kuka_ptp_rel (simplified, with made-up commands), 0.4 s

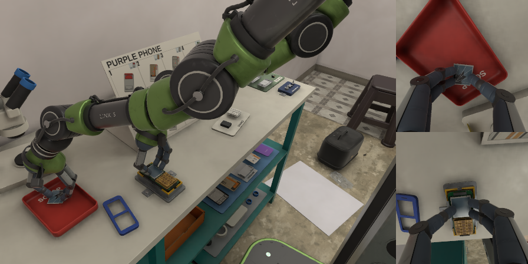R joints -43 29 44 35 -47 120, 481 212 48, 0 0 -100, -11 -99 0, 21, tips 0 -19 144, 12 19 146, -12 19 146. L joints 16 29 40 -26 -34 -140, 638 412 23, 0 0 -100, 78 62 0, 21, tips 0 19 144, 12 -19 146, -12 -19 146. Torso joints 795. Base. Camera 83 646 612, 41 -69 -60, -84 -55 5

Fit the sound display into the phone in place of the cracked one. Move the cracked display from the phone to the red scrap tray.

R: GRIP(34.3)
R: SET_thumb({thumb_x 0.0, thumb_y -11.1, thumb_z 2.0})
R: SET_index({index_x 0.0, index_y 9.2, index_z 1.9})
R: SET_middle({middle_x 0.0, middle_y 9.2, middle_z 1.9})
L: GRIP(33.3)
L: SET_thumb({thumb_x 0.0, thumb_y 12.2, thumb_z 2.1})
L: SET_index({index_x 0.0, index_y -10.0, index_z 0.9})
L: SET_middle({middle_x 0.0, middle_y -10.0, middle_z 0.8})
